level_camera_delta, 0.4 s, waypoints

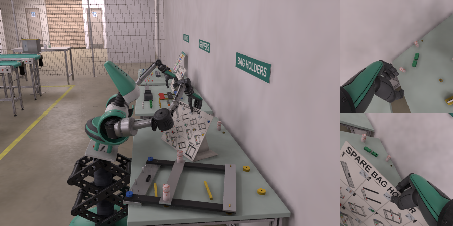R 153 569 1889, -3 100 -2, 78 3 63, 0, tips 16 37 124, 21 52 126, 5 48 124, -13 46 121, -27 49 109. L 14 514 2368, -1 100 1, -100 0 -8, 44, tips 15 -18 125, 21 -76 125, 4 -76 125, -13 -77 121, -28 -78 110. Base. Camera 821, 0 30 95, 100 0 0

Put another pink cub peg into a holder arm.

R507507504502499497500t498533484i498478489m500493496r501498499l501498499 L500500500500500500499t500501500i500500500m500501500r500500500l500500500 B500500500
